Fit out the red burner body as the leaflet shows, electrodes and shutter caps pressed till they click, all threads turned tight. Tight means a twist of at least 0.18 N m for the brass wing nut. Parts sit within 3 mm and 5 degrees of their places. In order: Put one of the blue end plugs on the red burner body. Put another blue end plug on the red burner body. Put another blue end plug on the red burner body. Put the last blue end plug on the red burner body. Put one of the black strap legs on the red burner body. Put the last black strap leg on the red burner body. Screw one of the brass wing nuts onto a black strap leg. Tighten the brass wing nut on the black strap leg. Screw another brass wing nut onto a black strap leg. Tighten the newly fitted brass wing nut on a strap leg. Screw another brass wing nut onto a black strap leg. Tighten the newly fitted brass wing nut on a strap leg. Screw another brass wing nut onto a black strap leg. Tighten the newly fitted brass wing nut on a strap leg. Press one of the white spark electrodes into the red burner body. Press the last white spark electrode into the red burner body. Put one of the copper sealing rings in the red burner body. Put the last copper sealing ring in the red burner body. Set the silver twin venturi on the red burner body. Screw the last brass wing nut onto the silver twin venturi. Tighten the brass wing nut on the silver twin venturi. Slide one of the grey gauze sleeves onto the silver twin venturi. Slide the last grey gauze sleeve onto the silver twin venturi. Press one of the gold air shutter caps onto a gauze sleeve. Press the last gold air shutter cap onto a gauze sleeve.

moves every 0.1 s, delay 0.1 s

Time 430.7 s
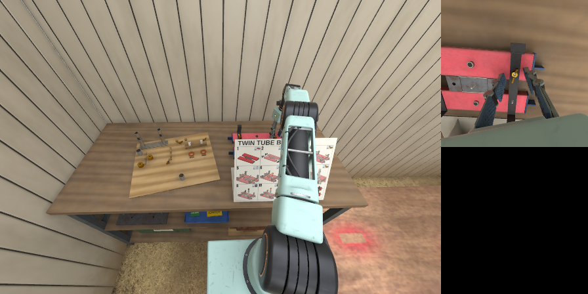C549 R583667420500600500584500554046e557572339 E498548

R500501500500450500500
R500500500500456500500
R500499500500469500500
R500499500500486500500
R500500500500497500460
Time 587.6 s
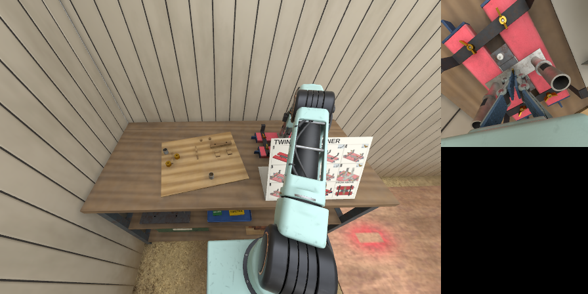C549 R594667409501600500469500405003e560562336 E498548

R500501500500503500500
R500501500500517500500
R500501500500533500500
R500501500500546500500
R500501500500552500500
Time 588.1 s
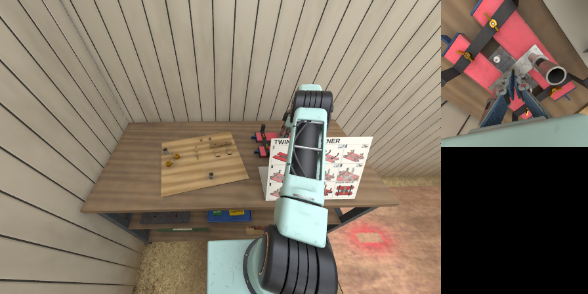C549 R594667409500600499439500421003e558563337 E498548

R500501500500549500500
R500501500500540500500
R500501500500524500500
R501501500500509500500
hold
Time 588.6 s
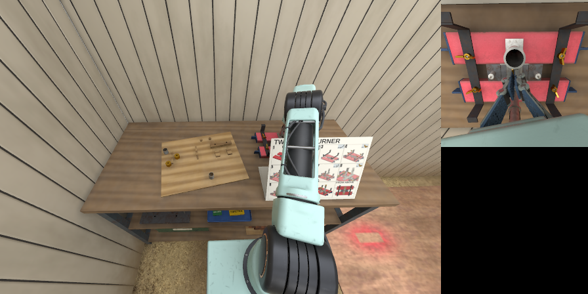C549 R594667409500600499403499475003e556564338 E498548

hold
R501501500500502500510
R501501500500501500508
hold
hold
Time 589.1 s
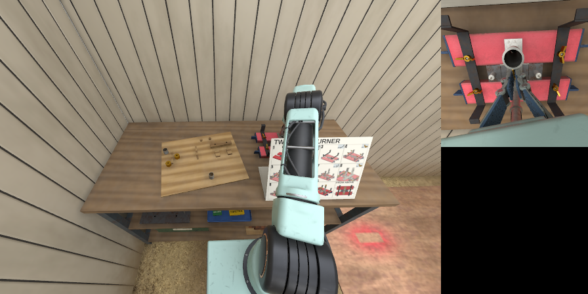C549 R594667409500600499403499477011e556564338 E498548

hold
hold
R499496500
R499490500
R497482499
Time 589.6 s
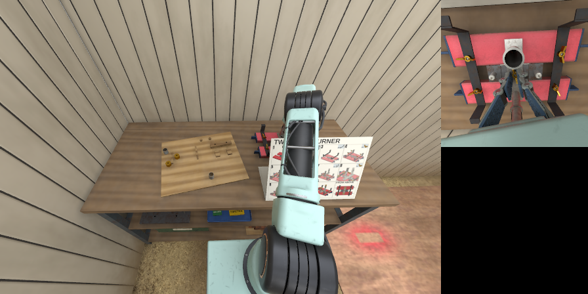C549 R594666409499600499403499477014e556564337 E498548

R492478496500498500524
R479483489500494500500
R466491482500490500500
R457497477500488500500
R453500475500487500500
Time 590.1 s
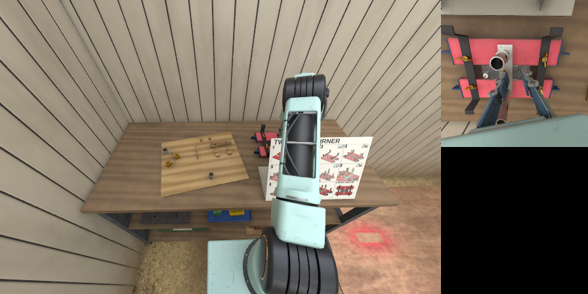C549 R585658404499600500405499469038e549550334 E498548

R453501475499487500500
R453501475499487500500
R452502474499486500500
R453501474499486500500
R453501475499487501500
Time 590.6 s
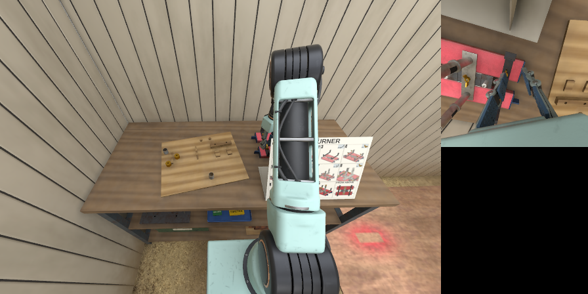C549 R556659389500600500418500443038e533532324 E498548

R452502474499487501500
R453502474499487500500
R452501475500486500500
R452501475500487500500e485488486
R453502474499487500500e485490487
